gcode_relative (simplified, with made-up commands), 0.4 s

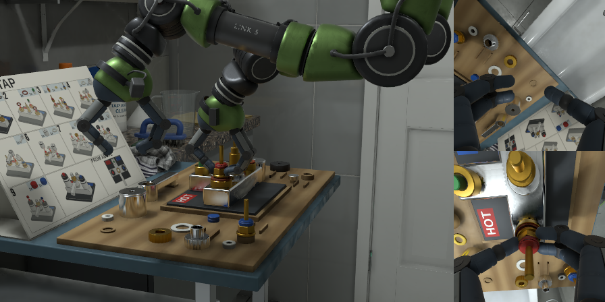R 475 71 83, -1 0 -100, -100 -2 1, 19, tips 0 -19 128, 12 16 130, -12 17 129. L 549 304 163, -1 0 -100, 77 64 0, 38, tips 0 28 129, 12 -27 131, -12 -27 131. Base. Camera 52 1174 379, 34 -92 -21, -94 -35 0

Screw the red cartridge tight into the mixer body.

T1 G91 G1 X-0.3 Y0.6 Z-0.4 A0.0 B0.2 C-47.8 S3.9
T1 M100 (thumb) 0.0 0.5 -0.5
T1 M100 (index) 0.0 -0.1 -0.1
T1 M100 (middle) 0.0 -0.2 -0.2
T2 G91 G1 X0.0 Y0.0 Z0.0 A0.0 B0.0 C0.0 S38.0
